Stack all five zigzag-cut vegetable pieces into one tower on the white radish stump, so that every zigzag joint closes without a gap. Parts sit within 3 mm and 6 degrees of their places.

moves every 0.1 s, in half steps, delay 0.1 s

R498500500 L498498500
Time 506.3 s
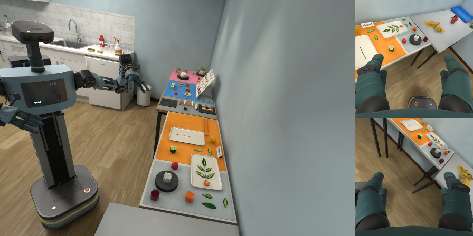C531 R364629423575560530557466425112t519434631i519566631m481566631r481434631e269650398 L457610515549560437435476428112t519566631i519434631m481434631r481566631e409640588

R498494500 L498494500
R498480500e502482500 L496480501e500480500
R496462501e500462500 L496460501e500462500
R496446501e500448500 L496444503e502446500
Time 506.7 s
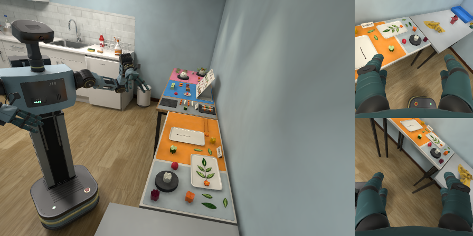C531 R364628423574560530557467425112t519434631i519566631m481566631r481434631e270649398 L457609515548560437435476428112t519566631i519434631m481434631r481566631e409639588

R496438503e502442498 L496438503e504442499
R498440502e502442498 L498440500e502444500
R498454500e497450505 L498454500e496452501
R498472500 L498472500
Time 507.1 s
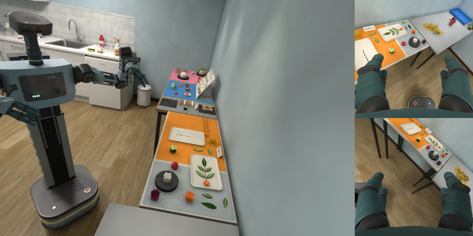C531 R364617424574560530557467425112t519434631i519566631m481566631r481434631e270640398 L457599515548560437435476428112t519566631i519434631m481434631r481566631e410630588

hold
hold
R498498500
hold
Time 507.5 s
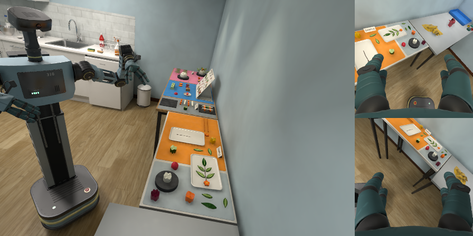C531 R364615424574560530557467425112t519434631i519566631m481566631r481434631e269636398 L457597515548560437435476428112t519566631i519434631m481434631r481566631e409626588

hold
hold
B502500501
B507501504
B514502509
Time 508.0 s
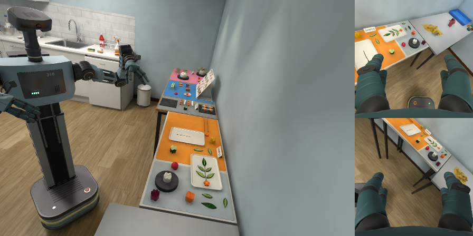C531 R364615423574560530557466425112t519434631i519566631m481566631r481434631e270636398 L457596515549560437435476428112t519566631i519434631m481434631r481566631e409626588

B522504515
B529505519
B536506523
B542507527
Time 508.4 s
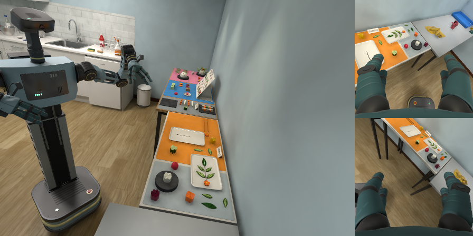C531 R374615421573559533560466427112t519434631i519566631m481566631r481434631e281636391 L463596516551560439438476425112t519566631i519434631m481434631r481566631e413626587

B548508531
B552509534
B556510537
B559511539
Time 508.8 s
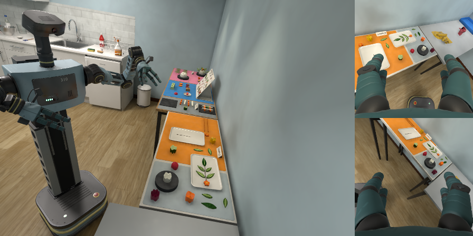C531 R398615414570560539566466433112t519434631i519566631m481566631r481434631e309636377 L478596518556560444445476420112t519566631i519434631m481434631r481566631e422626584

B562511540
B563512541
B563512541
B562512541
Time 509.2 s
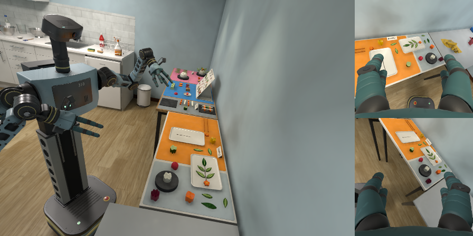C531 R432615410565560548574467441112t519434631i519566631m481566631r481434631e347636362 L499596522563560451455476414112t519566631i519434631m481434631r481566631e435626581

B561511540
B559510538
B555510536
B551509534
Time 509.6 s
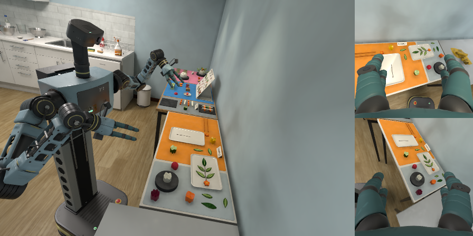C531 R465615410558560555580467451112t519434631i519566631m481566631r481434631e387636352 L519597529568560459466476409112t519566631i519434631m481434631r481566631e448626580

B546508530
B541507526
B534506522
B528505519
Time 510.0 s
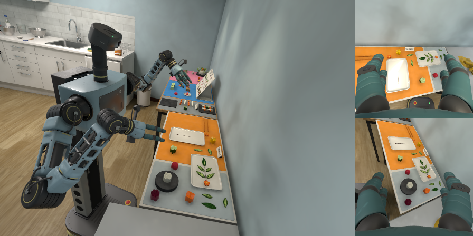C531 R491615413553560560585467458112t519434631i519566631m481566631r481434631e418636348 L533597536572560465475476406112t519566631i519434631m481434631r481566631e458626580

B521503514
B513502509
B505501503
hold
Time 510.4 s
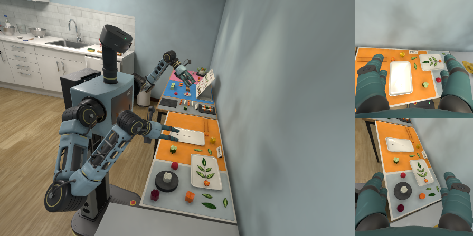C531 R502615415550560562586467462112t519434631i519566631m481566631r481434631e432636347 L539597540573560468479476405112t519566631i519434631m481434631r481566631e462626581

hold
hold
hold
hold
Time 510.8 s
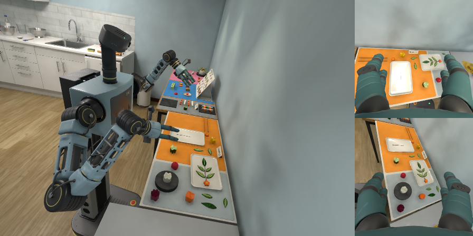C531 R502615415551560562586466462112t519434631i519566631m481566631r481434631e433636347 L539596540573560468479476405112t519566631i519434631m481434631r481566631e462626581

Le508506497
Le515512492
Lt500498500i500503500m500503500r500497500e523516489
L503510495504508497500t500488500i500512500m500512500r500488500
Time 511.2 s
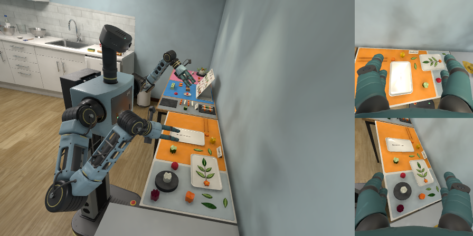C531 R503615415550560562586467462112t519434631i519566631m481566631r481434631e433636347 L539596540573560468479476405112t519566631i519434631m481434631r481566631e463627580

L515526490508518497500t500488500i500512500m500512500r500488500
L529552480513534494500t500489500i500511500m500511500r500489500
L542574468519548491500t500489500i500511500m500511500r500489500e496536482
L550590455522560487500t500489500i500511500m500511500r500489500
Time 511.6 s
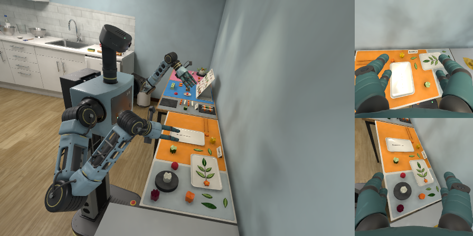C531 R503615415550560562586467462112t519434631i519566631m481566631r481434631e433636347 L542600539571561464470480407093t519554631i519445631m481445631r481555631e465630579

L552598440524566483500t500490500i500511500m500511500r500489500
L550598424523570479500t500496500
L544592411523570475500i500500499m500500499r500500499
L536584400520570471500t500495500i500507500m500507500r500493500
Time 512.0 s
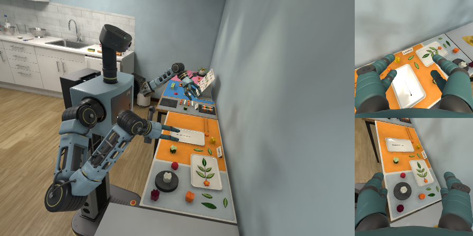C531 R503615415551560562586467462112t519434631i519566631m481566631r481434631e433636347 L550616530560561449438495422070t519543631i519457631m481457631r481543631e465635576

L529576391520568469500t500484498i500522497m500522497r500478497
L520568384518568467500t500499500i500503500m500503500r500497500
L513562379517566465500i500496500m500496500r500504500
L507556376515566464500
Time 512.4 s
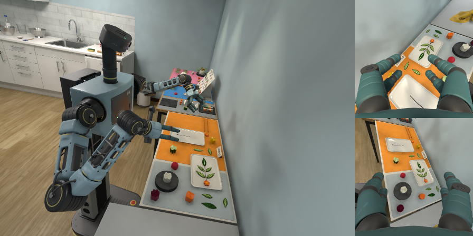C531 R503615415551560562586467462112t519434631i519566631m481566631r481434631e433636347 L556629512547560435413515452048t519533631i519469630m481469630r481531630e470633576

L500550373515566462500t500503500i500494500m500494500r500506500
L492544372515564460500
L486538369512564458500
L479534368512564458500
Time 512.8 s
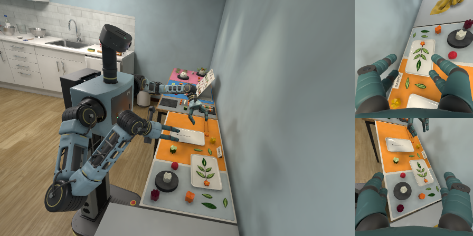C531 R503615415551560562586467462112t519434631i519566631m481566631r481434631e433636347 L557637494534558426407534484065t519541631i519460631m481460631r481540631e480630573

L473530364512566456500
L467528365512566454500
L459524366511566452500
L453522369511566450500
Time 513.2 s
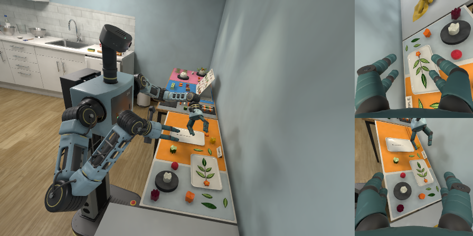C531 R503615415551560562586467462112t519434631i519566631m481566631r481434631e433636347 L554644469518558420422557524066t519541631i519459631m481459631r481541631e491637562

L448522372511566448500
L442524375509568446500
L436526378508570444500
L429528381508572444500
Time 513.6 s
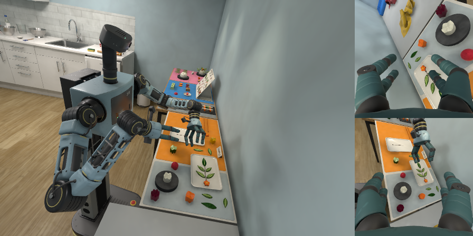C531 R503615415551560562586467462112t519434631i519566631m481566631r481434631e433636347 L547648450506560420450571550066t519541631i519459631m481459631r481541631e499642548

L425530385510572442500
L420532392510574440500
L417536397509576436500
L416544407509578436500
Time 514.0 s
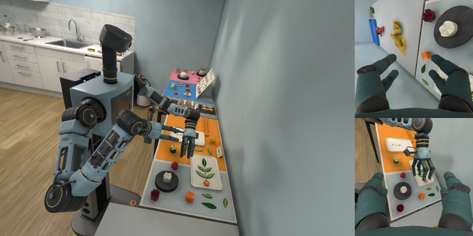C531 R503615415551560562586467462112t519434631i519566631m481566631r481434631e433636347 L536653430494565424499576565066t519541631i519459631m481459631r481541631e505643533

L415550415511580434500
L417554425511580434500
L420560434511580436500
L426566446511580436500
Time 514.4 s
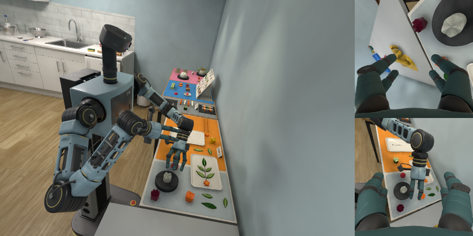C531 R503615414551560562586467462112t519434631i519566631m481566631r481434631e433636347 L521662412486574435559559555066t519541631i519459631m481459631r481541631e508642519

L433572457511580438500
L439576466514580440500
L446578473514576441500
L455568480511566448500
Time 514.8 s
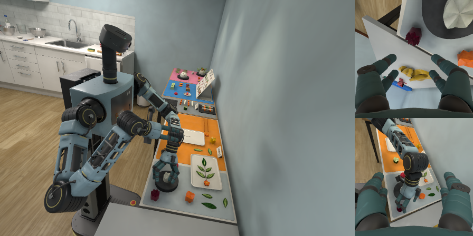C531 R503615414551560562586467462112t519434631i519566631m481566631r481434631e433636347 L510675404487584447594528521066t519541631i519459631m481459631r481541631e509640508

L466554485508552458500
L477534491506534473500
hold
hold
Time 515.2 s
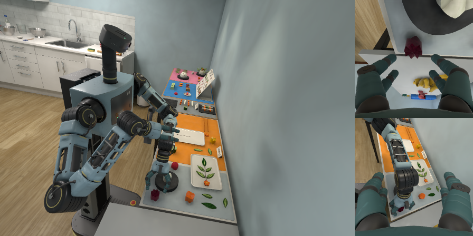C531 R503615414551560562586467462112t519434631i519566631m481566631r481434631e433636347 L504685401494589456599502490066t519541631i519459631m481459631r481541631e508638502

hold
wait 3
L497498505
hold
L497498505
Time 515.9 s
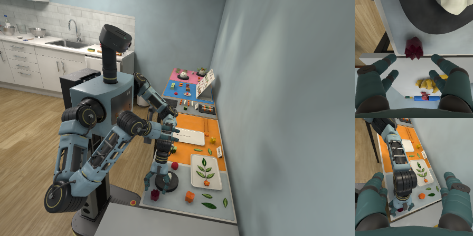C531 R503615414551560563586467462112t519434631i519566631m481566631r481434631e433636347 L503686400494590457599500487066t519541631i519459631m481459631r481541631e508638501

hold
hold
L498514502t500492500i500509500m500509500r500491500
L498530502t500488500i500512500m500512500r500488500
L499550504t500488500i500512500m500512500r500488500
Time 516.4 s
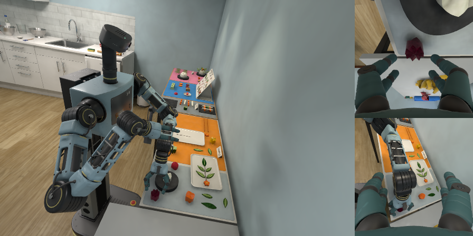C531 R503615414551560562586467462112t519434631i519566631m481566631r481434631e433636347 L503687401494590457599500487059t519537631i519462631m481462631r481538631e508638501

L501560504t500488500i500512500m500512500r500488500
L501554504t500498500i500503500m500503500r500497500
L501542504t500494499i500508499m500508499r500492499
L499526504t500496500i500505500m500505500r500495500
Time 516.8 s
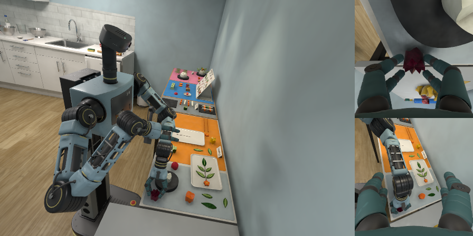C531 R503615414551560562586467462112t519434631i519566631m481566631r481434631e433636347 L503696401494590457599500487037t519526631i519473631m481473631r481527631e506641501

L498512502t500495499i500505499m500505499r500495499
Lt500495498i500507498m500507498r500493498
hold
Lt500496499
hold
